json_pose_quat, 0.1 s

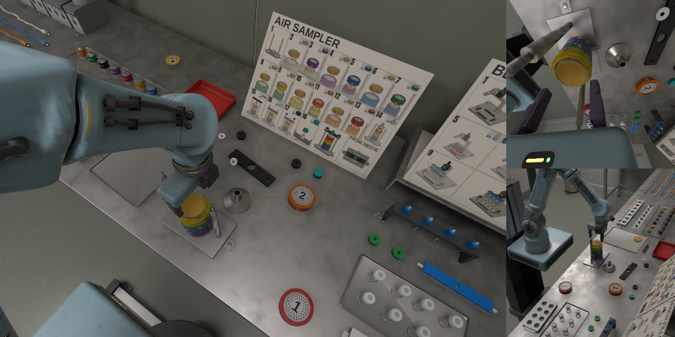R 452 93 164, 0 0 -100, 100 1 0, 62. Base. Camera 285 -125 664, 45 26 -86, 55 -83 4
{"arm": {"position": [0.452, 0.093, 0.164], "rotation": [0.001, 0.705, 0.709, 0.002], "gripper": 0.062}, "base": [0.000, 0.000, 0.000]}

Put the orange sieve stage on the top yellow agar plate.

{"arm": {"position": [0.467, 0.081, 0.207]}}
